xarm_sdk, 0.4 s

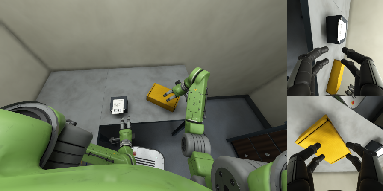R 500 -105 152, 11 32 -94, -63 75 18, 65, tips 18 -45 147, 18 36 147, -18 38 147, -18 -38 147. L 290 158 97, 87 27 -42, 40 11 91, 34, tips 18 25 146, 18 -25 147, -18 -25 147, -18 25 147. Base. Head 10 58. Camera 100 12 757, 52 9 -85, 17 -98 0
right.set_servo_cartesian([499.6, -105.3, 152.2, 169.1, 16.8, -143.0])
right.set_gripper_position(437)
right.move_thumb(18.2, -44.8, 147.0)
right.move_index(18.4, 36.1, 146.7)
right.move_middle(-18.4, 38.5, 147.1)
right.move_ring(-18.4, -37.9, 147.0)
left.set_servo_cartesian([290.3, 158.3, 97.2, 114.7, -0.5, 106.8])
left.set_gripper_position(228)
left.move_thumb(18.1, 24.7, 146.1)
left.move_index(18.4, -25.1, 146.9)
left.move_middle(-18.4, -24.9, 146.6)
left.move_ring(-18.4, 25.0, 146.7)
base.move(0.0, 0.0, 0.0)
head.move(10.1, 57.9)

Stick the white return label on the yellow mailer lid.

right.set_servo_cartesian([499.5, -105.0, 152.3, 169.1, 16.7, -143.0])
right.set_gripper_position(297)
right.move_thumb(18.2, -31.0, 147.0)
right.move_index(18.4, 29.7, 146.7)
right.move_middle(-18.4, 30.8, 147.1)
right.move_ring(-18.4, -30.7, 147.0)
left.set_servo_cartesian([310.7, 225.8, 82.4, 112.2, -0.3, 116.1])
left.set_gripper_position(199)
left.move_thumb(18.1, 23.3, 145.8)
left.move_index(18.4, -23.4, 146.9)
left.move_middle(-18.4, -22.9, 146.7)
left.move_ring(-18.4, 23.0, 146.7)
base.move(-0.1, 0.0, 0.0)
head.move(10.0, 57.9)
